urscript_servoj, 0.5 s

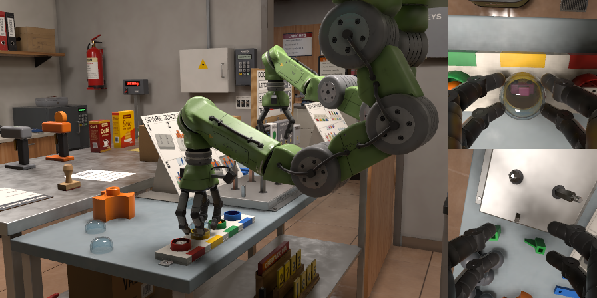R joints 29 8 89 20 112 157 64, 500 -425 1046, 0 0 -100, 94 34 0, 53, tips 18 -35 147, 18 35 147, -18 35 146, -18 -35 146. L joints -5 -28 73 68 118 150 34, 440 165 902, 0 0 -100, 0 100 0, 37, tips 19 26 146, 18 -26 146, -18 -27 146, -18 29 146. Torso joints 723. Base. Camera -114 1048 1241, 48 -86 -15, -88 -48 -2
servoj([0.4983, 0.1359, 1.5447, 0.3456, 1.9594, 2.7390, 1.1109]) # right
rq_move(147) # right
set_thumb([0.018, -0.035, 0.147]) # right
set_index([0.018, 0.035, 0.147]) # right
set_middle([-0.018, 0.035, 0.146]) # right
set_ring([-0.018, -0.035, 0.146]) # right
servoj([-0.0900, -0.4847, 1.2701, 1.1919, 2.0663, 2.6125, 0.5869]) # left
rq_move(181) # left
set_thumb([0.019, 0.026, 0.146]) # left
set_index([0.018, -0.026, 0.146]) # left
set_middle([-0.018, -0.027, 0.146]) # left
set_ring([-0.018, 0.029, 0.146]) # left
set_torso([0.723])
set_base([0.000, 0.000, 0.0000])

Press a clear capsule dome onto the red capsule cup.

rq_move(146) # right
set_thumb([0.018, -0.035, 0.146]) # right
servoj([-0.0888, -0.4820, 1.2745, 1.1863, 2.0635, 2.6156, 0.5829]) # left
rq_move(148) # left
set_thumb([0.018, 0.035, 0.147]) # left
set_index([0.018, -0.035, 0.147]) # left
set_middle([-0.018, -0.035, 0.147]) # left
set_ring([-0.018, 0.035, 0.147]) # left
set_base([0.000, 0.000, 0.0001])
